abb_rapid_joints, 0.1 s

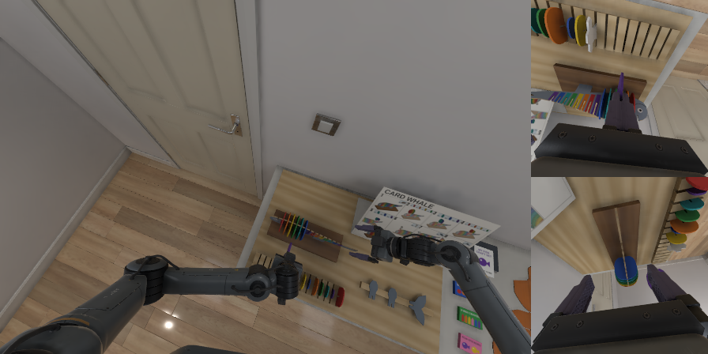R joints -6 55 -18 90 -58 2 8, 348 -323 223, 15 60 -79, -97 24 0, 94. L joints 18 15 -88 99 3 -80 71, 254 -69 204, 33 -7 -94, 24 97 1, 3. Torso joints 772. Base. Camera 218 8 1041, 39 5 -92, 13 -99 0
T_ROB_R: MoveAbsJ [-6.3,54.6,-17.9,90.2,-58.4,2.4,7.7], vmax, fine, tool0;
T_ROB_R: g_MoveTo 94.0;
T_ROB_L: MoveAbsJ [18.2,14.8,-87.6,99.4,3.3,-80.3,71.3], vmax, fine, tool0;
T_ROB_L: g_MoveTo 2.8;
Set_torso [772.0];
Set_base [0.0,0.0,0.0];

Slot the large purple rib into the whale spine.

T_ROB_L: MoveAbsJ [17.0,9.6,-79.6,97.3,-0.4,-83.3,66.5], vmax, fine, tool0;
T_ROB_L: g_MoveTo 0.0;
Set_base [0.0,0.2,0.0];
